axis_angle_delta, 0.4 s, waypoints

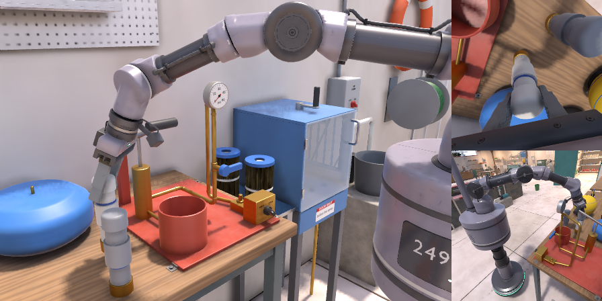R 463 -608 165, 26 -30 -92, 76 65 0, 49. Camera 774 140 499, -65 -70 -30, -73 68 0

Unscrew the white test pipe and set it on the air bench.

position: 0.2 -0.7 -2.8; rotation: -0.76 -0.38 -0.53 0.7; gripper: 3.9
